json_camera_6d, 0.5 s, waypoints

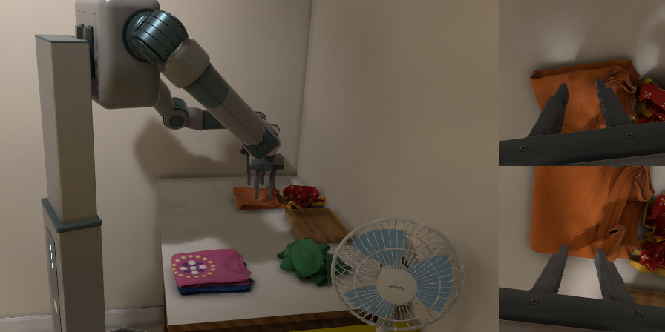R 55 112 1884, -7 91 41, 98 -2 21, 45. L 25 65 2018, -1 99 16, 98 -2 21, 46. Base. Camera 1539, 5 -95 -32
{"right": {"position": [0.055, 0.112, 1.884], "rotation": [-0.201, -0.414, 0.888, 0.977, -0.020, 0.212], "gripper": 0.045}, "left": {"position": [0.025, 0.065, 2.018], "rotation": [-0.213, -0.155, 0.965, 0.977, -0.019, 0.213], "gripper": 0.046}, "base": [0.000, 0.000, 0.000]}

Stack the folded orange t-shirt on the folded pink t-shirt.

{"right": {"position": [-0.025, 0.114, 1.867], "rotation": [-0.201, -0.415, 0.888, 0.977, -0.017, 0.213], "gripper": 0.043}, "left": {"position": [-0.050, 0.066, 2.002], "rotation": [-0.215, -0.150, 0.965, 0.976, -0.015, 0.215], "gripper": 0.043}, "base": [0.000, 0.000, 0.000]}
